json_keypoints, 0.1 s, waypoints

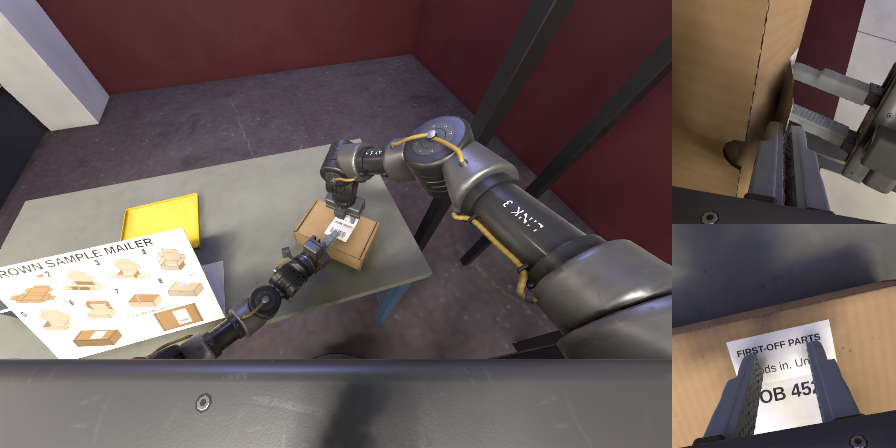R 602 -35 91, 17 -8 -98, -44 -90 0, 35. L 527 5 95, 78 -60 -17, 16 -7 98, 4. Base. Head 0 56. Camera 120 0 764, 56 0 -83, 0 -100 0
{"right": {"points": [581.7, -25.2, 208.6, 613.6, -10.3, 90.6, 589.6, -59.8, 90.7]}, "left": {"points": [432.8, 77.0, 115.3, 528.8, 4.5, 106.7, 525.0, 6.3, 83.0]}, "base": [0.0, 0.0, 0.000], "head": [0.000, 0.977]}

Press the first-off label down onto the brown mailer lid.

{"right": {"points": [581.5, -24.8, 205.3, 614.3, -10.2, 87.6, 589.9, -59.5, 87.5]}, "left": {"points": [432.3, 76.8, 117.5, 528.9, 4.5, 110.9, 524.4, 6.5, 83.3]}, "base": [0.2, 0.0, 0.000], "head": [-0.017, 0.973]}
